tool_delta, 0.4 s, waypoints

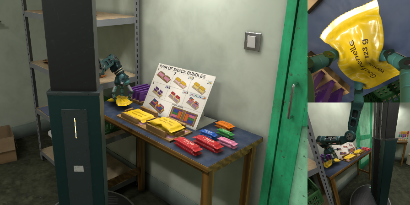R -191 682 1936, 0 100 0, -91 0 41, 68, tips 0 -47 152, 36 21 153, -33 19 153. Base. Camera 730, 0 34 94, 100 -1 0

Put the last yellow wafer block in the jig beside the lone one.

R500499499500500499485t500501500i497498499m502499499 B501500500
